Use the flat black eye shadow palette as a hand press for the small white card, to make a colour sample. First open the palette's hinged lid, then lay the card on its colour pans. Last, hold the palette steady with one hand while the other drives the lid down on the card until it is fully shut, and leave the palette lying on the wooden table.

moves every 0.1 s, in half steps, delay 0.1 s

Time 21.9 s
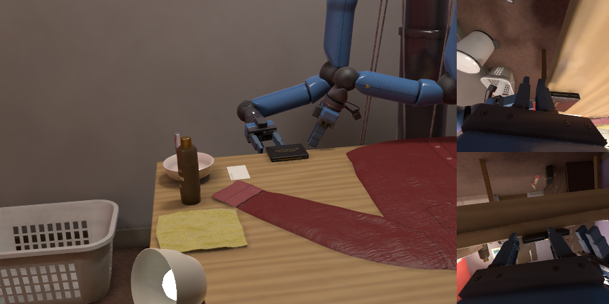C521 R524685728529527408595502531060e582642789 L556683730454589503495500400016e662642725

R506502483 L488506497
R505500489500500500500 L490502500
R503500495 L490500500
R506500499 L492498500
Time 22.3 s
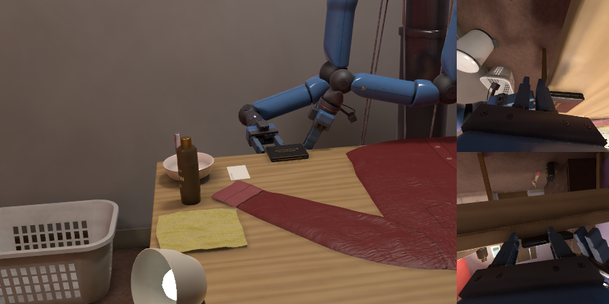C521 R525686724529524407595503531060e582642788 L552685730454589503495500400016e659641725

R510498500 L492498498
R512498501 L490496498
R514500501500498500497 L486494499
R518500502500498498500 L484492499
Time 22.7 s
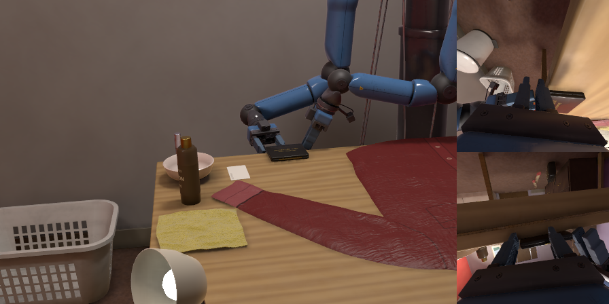C521 R526686724527524407596504529061e584643789 L551685729455589503495500400016e657641725

R520500502500496490500 L484492499
R522500503502494482500
R520498500503492478500
R522496501505494477500
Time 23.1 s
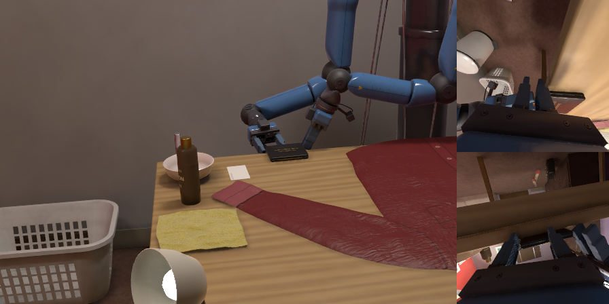C521 R526686725528523407596496527059e584643789 L551685729456590503495501400016e656641725

R522496501519500480500
R520496500530504484500
R518496500523502491500
hold
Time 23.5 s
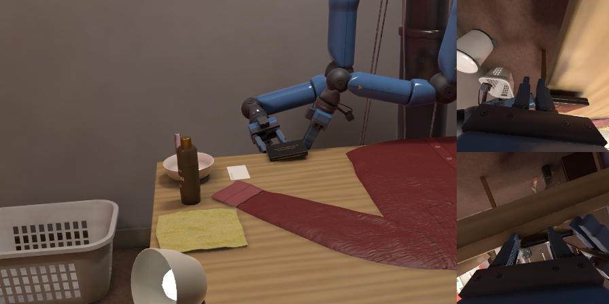C521 R527684725527533410596481521059e587643789 L550684729455589502495500400016e656641725

R513502499
hold
hold
R512500503 L491498504
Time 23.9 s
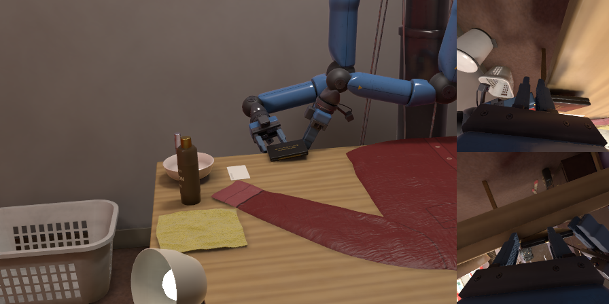C521 R528684725527534410596480521059e588643789 L550684729454589502495500400016e656641725

R511500505 L490498508
R507502504498496502500 L494498507
R504504501494496507500 L499498504
R500506498493496513500 L505500503
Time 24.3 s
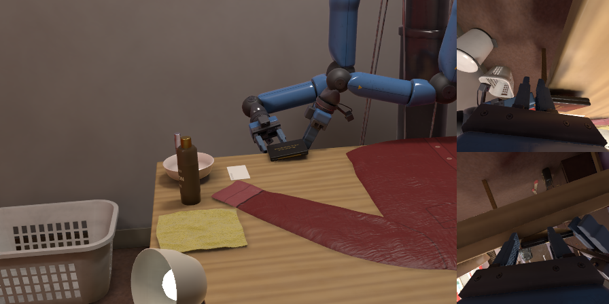C521 R527685725527534410596482522058e588643789 L550684730454589502495500400016e656641725

R498506500493498515500 L510500502
R494504499492498517500 L514500501
R492504500492500517500 L516500501
R490502500493500515500 L514502501
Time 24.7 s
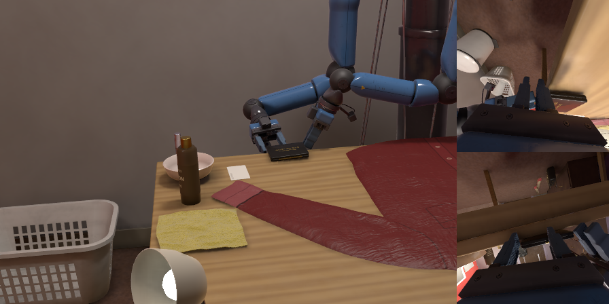C521 R527686725524531408597495524058e588643789 L552684730454589503495500400016e658641725

R494504501493500513500 L512502501
R496502499
L502500500
hold
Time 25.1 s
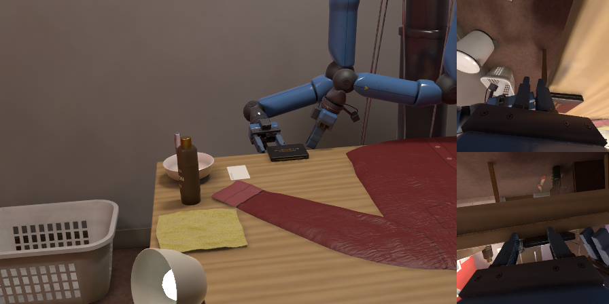C521 R525686725522529407597503524058e587643789 L554684730454588503495500400016e661642725

hold
R500500500498498500500 L498500498
R502500498494494499500 L495502495500502500500
R503500497494494499500 L493502492500504500500
R503500497494494499500 L493502494500504500500
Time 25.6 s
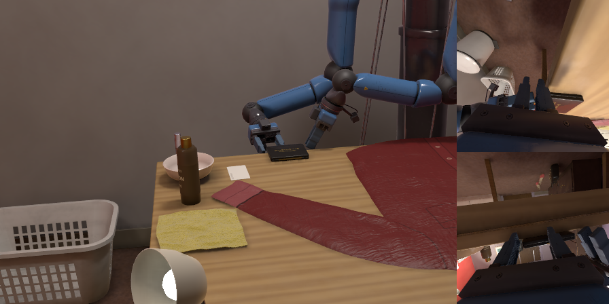C521 R526687725524527407596503526058e586643789 L554685730454588503494500400016e660642725

R504500499 L493500496
R508500502 L490498498
R514500503 L488498497
R516500501 L488496497
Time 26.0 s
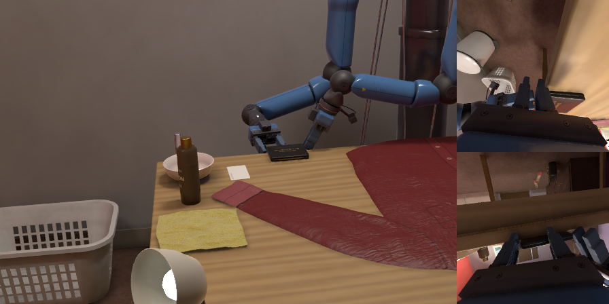C521 R526687725526525407596503528058e585643789 L552685729454589504492500400016e659641724

R520500500 L480492498
R524502501 L476492499
R526504502 L476492499
L478490499
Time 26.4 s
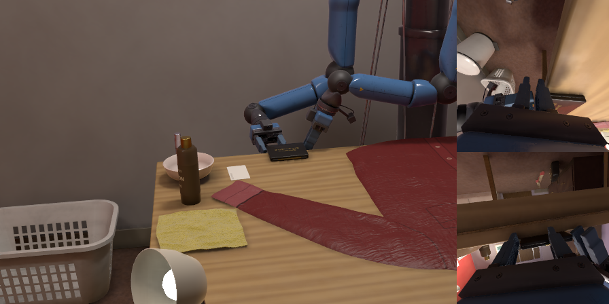C521 R527686725523525406597504525060e587643789 L551686729456590504493501400016e657641724

hold
hold
R520504500 L486492499
R514504501 L494492499
R508504500500494500500 L504496501
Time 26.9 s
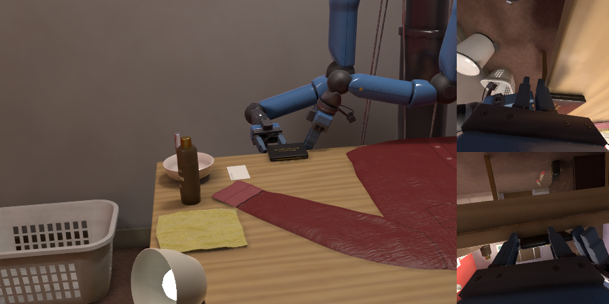C521 R527686725523525406597503524059e588643789 L552685729456590504493501400016e657641724

R500502500 L513498505
R494500501500498500500 L519500508
R490500500 L516498510
R492500500 L509500506
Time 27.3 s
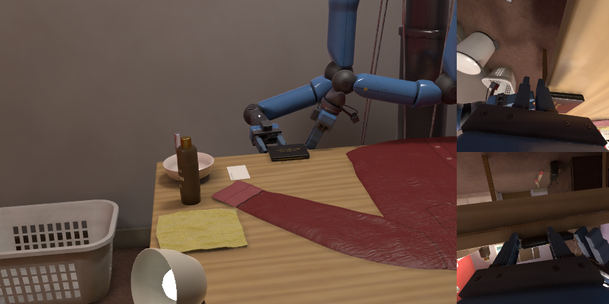C521 R527687725524524406597503526058e586643789 L554685730454589504492500400016e661642724

hold
hold
hold
R502498500 L500498502510484500518
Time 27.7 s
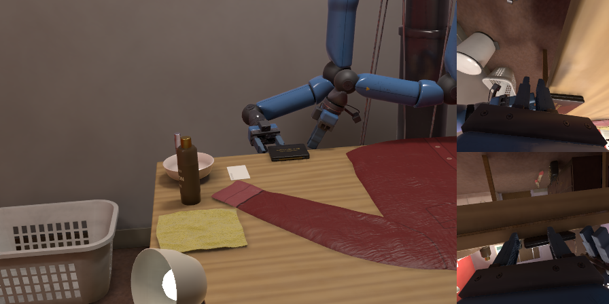C521 R526687725525524406596503526058e585643789 L555685730454588504492500400016e662642725

R504498501 L499496504518466500500
R504500501 L499494504525456497500
R504500501 L499494506527450498500
L495494505529446498500
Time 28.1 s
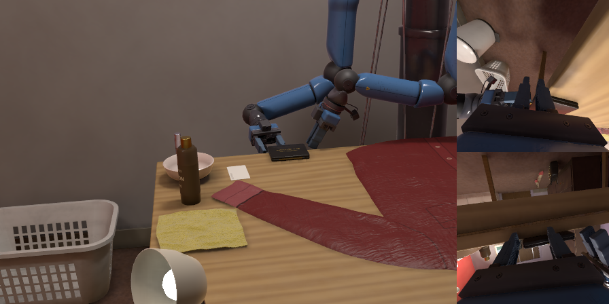C521 R526687725525524406596503526058e586643789 L555684731453588505514512402019e662642725

R504498501 L493494503529446496500
L488494499529446496500
L484494499527448498500
L482494496525452497500
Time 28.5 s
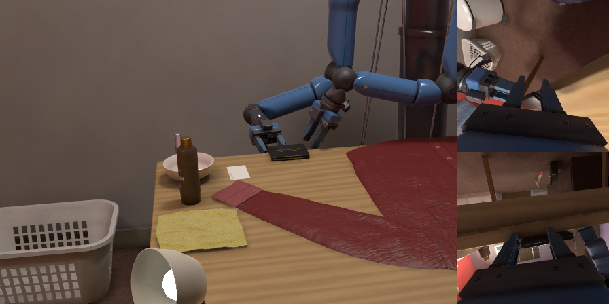C521 R527687725525524406596503526058e586643789 L553683731453588505552532420034e660642725

L484494497523458497500
L486496497515474499500
L488498497504490499500
L492498498500498500500
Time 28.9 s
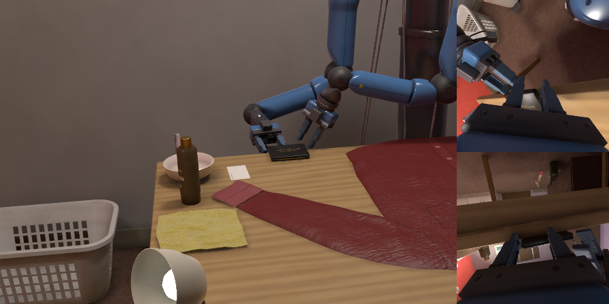C521 R527687725525524406596503526058e586643789 L550682731453588505572541445034e657641725

hold
hold
R502500498 L498500498
R506500499 L495498497
R512500501 L488494497
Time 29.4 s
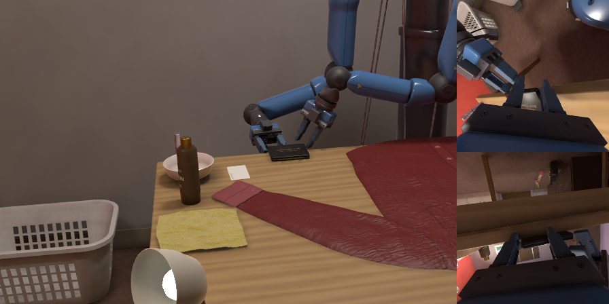C521 R527687725525524406596503526058e586643789 L549682730453588504573541446034e655641725

R516500501 L484492497
R522500501500498500500 L478488497
R528500502 L474486498
L473486500
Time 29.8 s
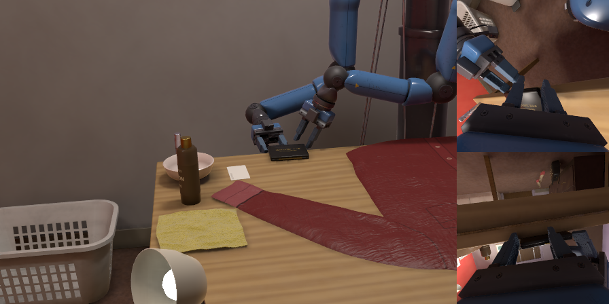C521 R528686725522525406597504524060e589643789 L548682730456590504575539446036e653640725

R529504500 L473486500
L473486500500504510500
hold
R529504500500488498500
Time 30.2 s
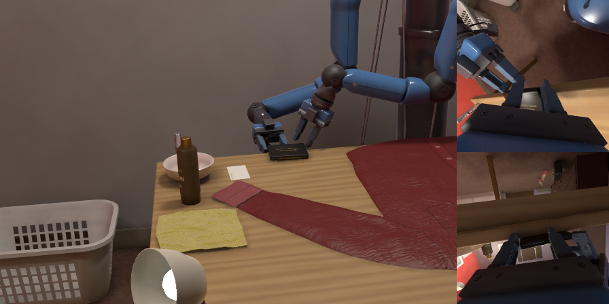C521 R528686725520525405598504522060e590643790 L548681730458590504576538447036e652640725

R529502500500488490500
R531500499500488482500
R531500499501488478500
R531500499501488478500
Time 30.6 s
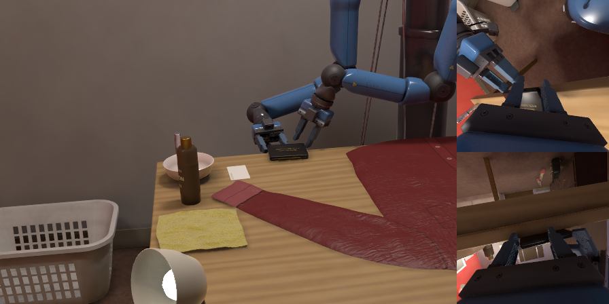C521 R528685725522524405598498522060e589643789 L548681730458591504576538447036e652640725

R531498501501488478500
R531496501501488476500 L475494501
R531498501500488482500
hold
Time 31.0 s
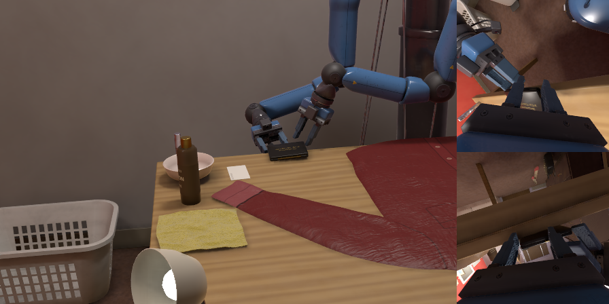C521 R528685725524522406596485521060e588643789 L548680730457590504576538447036e652640725

R529500498
hold
hold
R529502498509496496500
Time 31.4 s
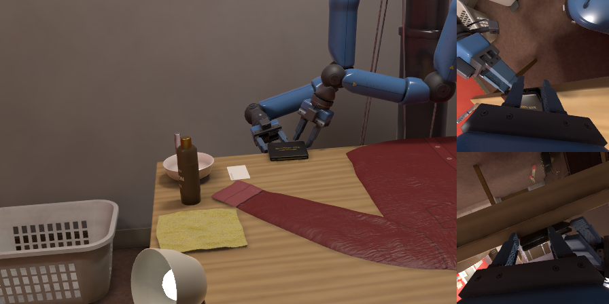C521 R528684725525521405596481522060e588643789 L548681730458591504576538447036e652640725

R529502498517502496500
R525500497515498497500 L482492500
R518500500512494501500 L489494502
R510500500512492503500 L495500503
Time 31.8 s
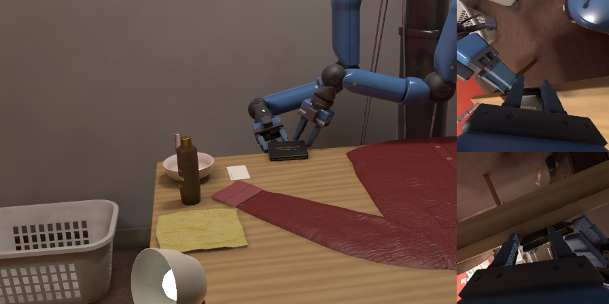C521 R529684725520529406597479514060e592642790 L548681730457590504576538447036e652640725

R502496498511494506500 L505500503
R499482496510496512500 L520490504
R495468493508498518500 L536482506499504504500
R494460489508494520500 L540480505493514503500
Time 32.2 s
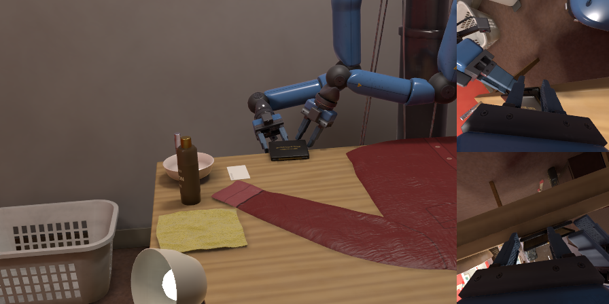C521 R528682725520538409598484514058e594642790 L550681730454589505573541446034e656641725

R496458483510490521500 L534484503487528503500
R496458479508492518500 L527494500479544504500
R499460477506498511500 L521502496471554502500
R499462475505508507500 L519502498469558503500
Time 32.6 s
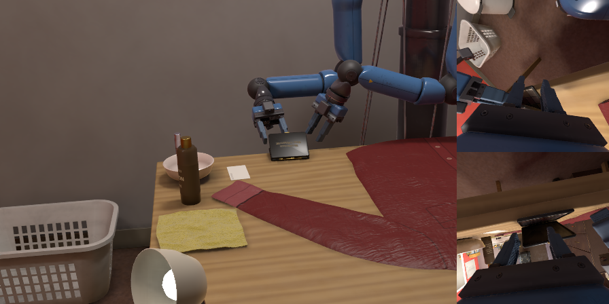C521 R528673722518547413598497519058e595642791 L558677731453588505560536428034e664642724

R502464472505516503500 L519502498469560503500
R503468468506514501500 L519502496471560504500
R502470464504510501500 L519502496471560504500
R502476462504504501500 L517502496472554504500
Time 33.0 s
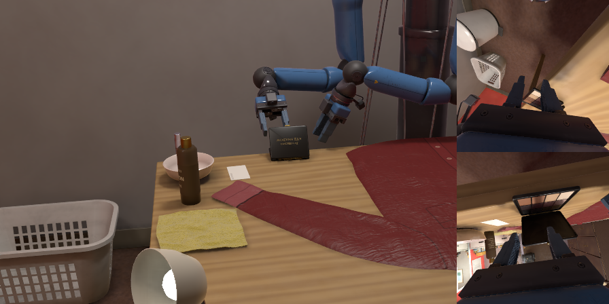C521 R528666715509551414599500511058e597642793 L562678730453588506520517404034e668642724

R501482459504502501500 L513502497477544503500
R502488455504500501500 L509502498485526501500
R502492455504500499500
R502496462508500500500
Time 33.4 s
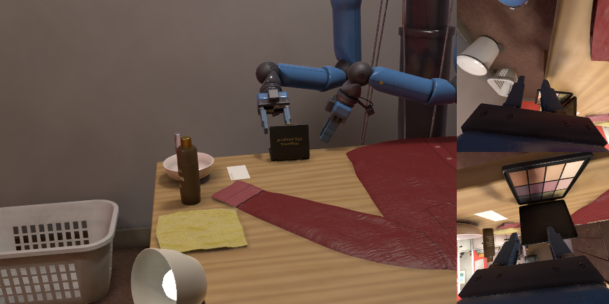C521 R528662706507554416600500508058e594642793 L565679729453588506488500401034e671643724

R501498467510500502500 L500498500500500500500
R502500474510500502500
R500500480510500500500
R502500490
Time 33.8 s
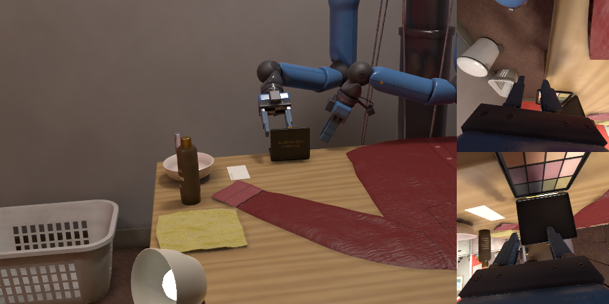C521 R528661699506560420600501508058e589643790 L565678729453588506487500401034e671643724

hold
R500498500
hold
hold
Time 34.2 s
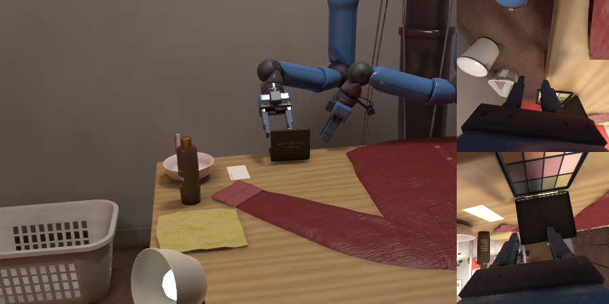C521 R529661697506562422600500508058e588643789 L565678729453588506487500401034e671643724

hold
R485502511510496500460
R466502523520490500460
R439502526532490495460
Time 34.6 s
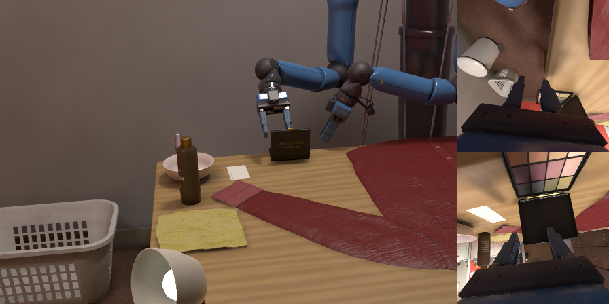C521 R526661699508566425599500510058e586643788 L565678729453588506487500401034e671643724

R418504519542492487460
R409506503545496481462
R416512482547500480500
R436528457549504484500 L500500500
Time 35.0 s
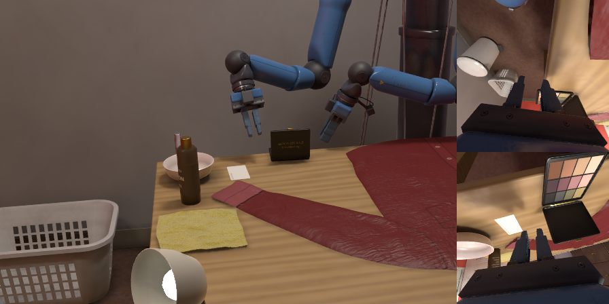C521 R509663701519583448598485513013e565639775 L565678729453588506487500401034e671643724

R456542437550508488500
R477552436550512495500
R489554440549514502500
R497544456540512505500 L500500500
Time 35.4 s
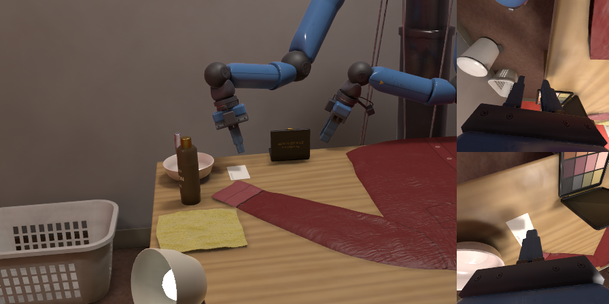C521 R500672688524595481597475499000e547625755 L565678729453588506487500401034e671643724

R504532472529510506500
R503518486515506505500
hold
R500500500
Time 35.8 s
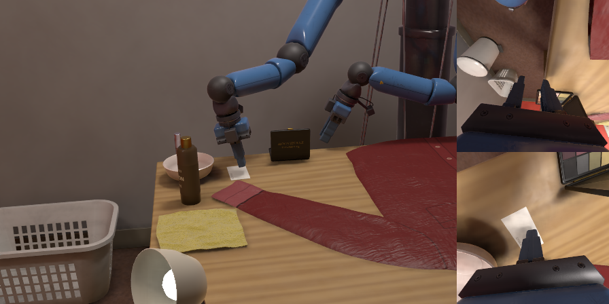C521 R500678683521598498597479489000e543616742 L565679729453588506487500401034e671643724

R502500500500500500500
hold
R500502500
R502510502
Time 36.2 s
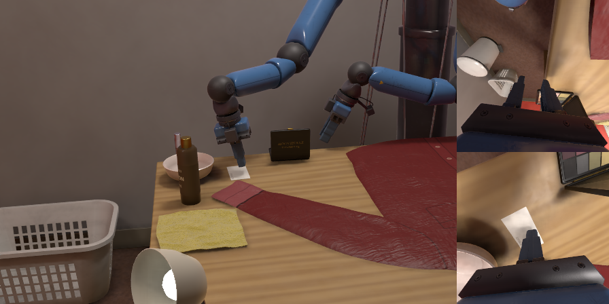C521 R501678683521598498597479489000e543616742 L565679729453588506487500401034e671643724

R502516502
R502522502
R500526502
R501522506500512500500
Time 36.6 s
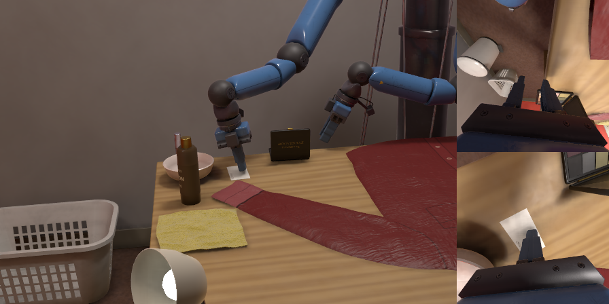C521 R501682683521598498597479489000e543616742 L565678729453588506487500401034e671643724

R499512512500528500500
R501512523500546500500
R501512531502558498500
R501512533500564498500
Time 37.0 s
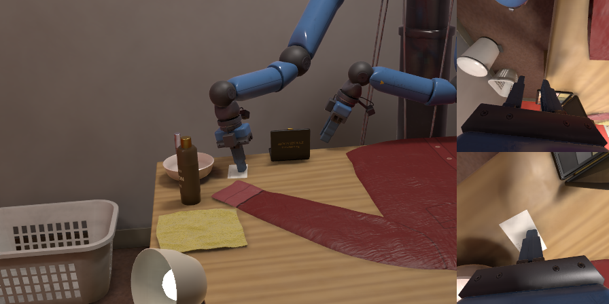C521 R500683685519598493593480470000e545619746 L565678729453588506487500401034e671643724

R501512535500566500500
R501512535502566498500
R501512535502566498500
R498512536500566498500
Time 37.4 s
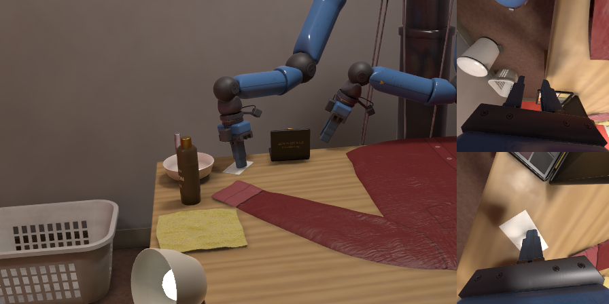C521 R500683693513598484564479426000e550627755 L565678730453588506487500401034e671643724

R498512536500566498500
R496512538502566498500
R496512538502566500500
R495512540502564500500
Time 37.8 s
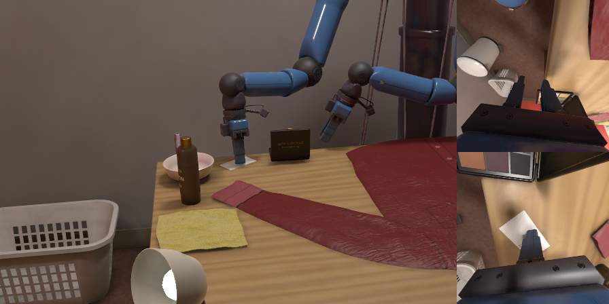C521 R499683700504598479521479405000e556633762 L565678729453588506487500401034e671643724

R497512540500562498500
R497512540500546498500
R500512539502528498500
R501512533502516498500
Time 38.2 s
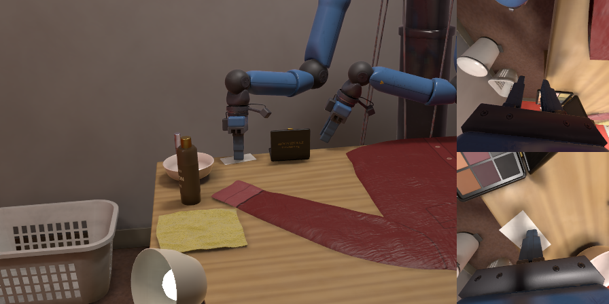C521 R498683708496598478484478404000e562636769 L565678729453588506487500401034e671643724

R502512527
hold
R502512509
hold
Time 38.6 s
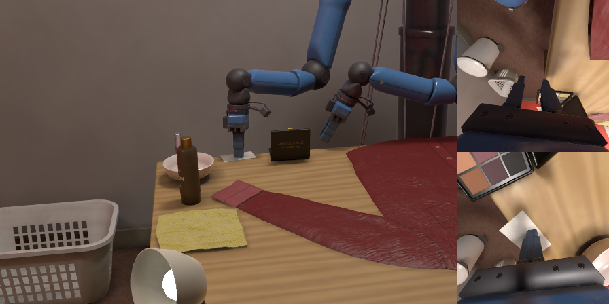C521 R498683711495598479479478405000e564638771 L565678729453588506487500401034e671643724

hold
R502504502
R500496500500500500500
R500486498
R500476500
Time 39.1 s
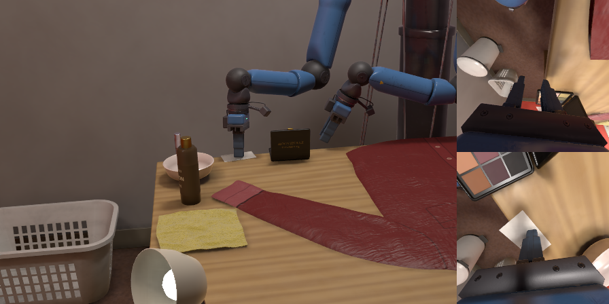C521 R498683712495598479479478405000e564638772 L565679729453588506487500401034e671643724

R500482500
hold
hold
hold
R499496506489490502518
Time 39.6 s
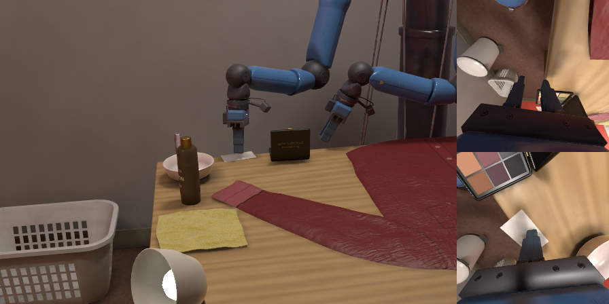C521 R498680712495598479479478405000e564638771 L565678729453588506487500401034e671643724

R497492512477476501500
R496490520467464501500
R495488523457458501500
R492490527449460499500
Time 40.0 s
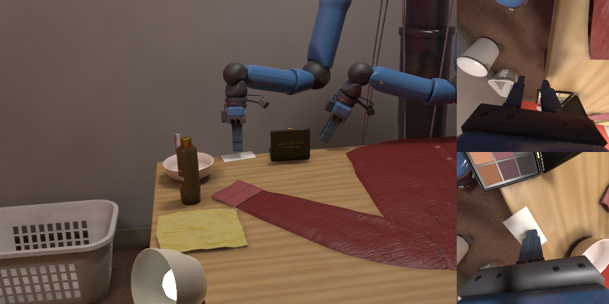C521 R497679714499593464495464407000e565639776 L565678729453588506487500401034e671643724

R492494529446466496500
R492498529441476491500
R494502527437484488500
R495506523435490488500
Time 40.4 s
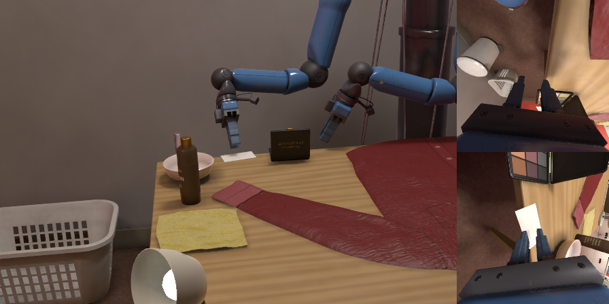C521 R496677720515570431514429431018e563639782 L565678729453588506487500401034e671643724

R496510518436496486500
R498514508446500486500
R500518500457500489500
R501520496463500492500
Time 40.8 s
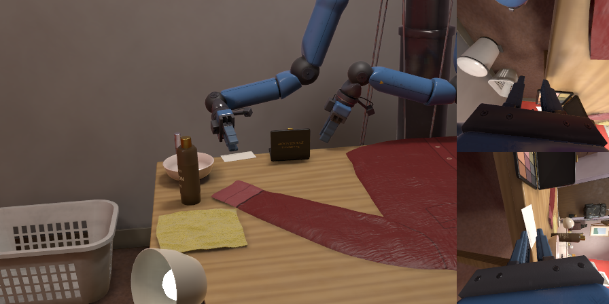C521 R494680724524530408507405471018e556637786 L565678729453588506487500401034e671643724

R505518489471500494500
R507516477481500494500
R508512473491500496500
R507506479
